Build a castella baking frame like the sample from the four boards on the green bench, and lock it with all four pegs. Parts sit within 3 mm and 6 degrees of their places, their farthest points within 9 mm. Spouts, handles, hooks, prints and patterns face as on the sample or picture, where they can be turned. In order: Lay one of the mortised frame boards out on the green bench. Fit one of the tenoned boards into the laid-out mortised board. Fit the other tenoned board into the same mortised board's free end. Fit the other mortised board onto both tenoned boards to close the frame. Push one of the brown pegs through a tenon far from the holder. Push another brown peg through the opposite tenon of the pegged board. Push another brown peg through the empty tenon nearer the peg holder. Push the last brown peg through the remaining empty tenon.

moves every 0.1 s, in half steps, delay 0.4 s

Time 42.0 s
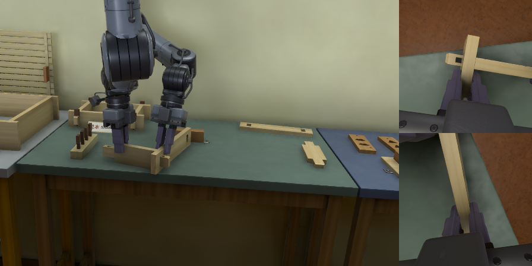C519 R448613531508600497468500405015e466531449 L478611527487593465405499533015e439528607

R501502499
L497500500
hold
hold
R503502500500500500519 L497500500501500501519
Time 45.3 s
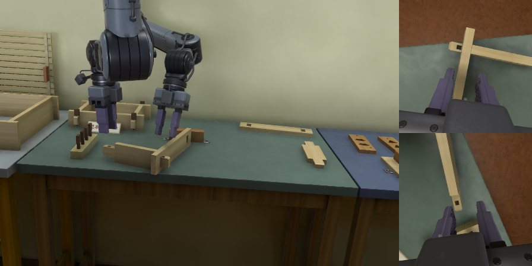C519 R438597529507600498470500404034e466530447 L479600533488593465405499530034e438526611

B500500569
B500500574
B500500577
B500500578
B500500577
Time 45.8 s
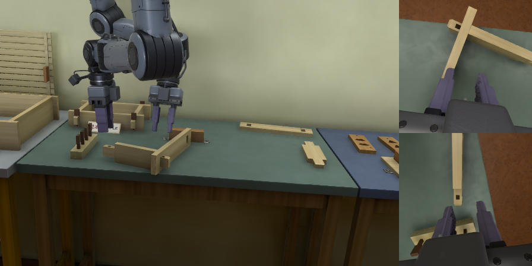C519 R436597531508600499490500400034e479530455 L475600543495593463401499510034e421526611

B500500576
B500500573
B500500568
B500500561
B500500553
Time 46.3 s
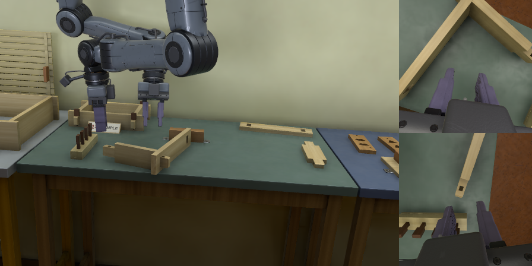C519 R433597532508600502520500402034e496530472 L467600555506593463402499481034e395526605

B500500544
B500500535
B500500525
B500500513
hold
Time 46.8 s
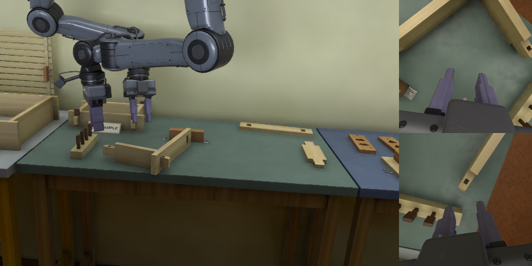C519 R430597533507600503542500409034e506530490 L457600563514593466409499458034e375526593

hold
R514500502500498500540 L504498501497496500508 B500500500
R533502506501494499540 L510494501496492499500
R560502512503490497540 L518490501493486499500
R580504516503486497538 L524486500489480500500
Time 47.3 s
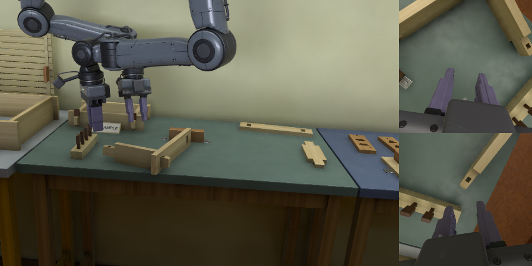C519 R429597533507600504548500412034e508530496 L455600564517593467412499452034e369526589

R599504520503484497500 L531484501486476501500
R606504521504482496500 L533484503484474499500
R608504521504482496500 L534482501486472498500
R610506522504482496500 L533482503486472498500
R608506521504482496500 L533482503484472499500
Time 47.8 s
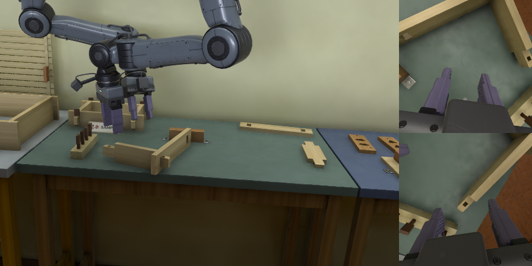C519 R441598535508600506554501416066e517528493 L458598565520591464417496444042e370527588

R610504522504482496500e554460476 L533482503484472499500
R607504522504482496500 L534482504486472498500
R607504522504482496500 L534482504486474498500
R608504521504482496500 L533482503484474499500
R610504522504482496500 L534482504484472499500
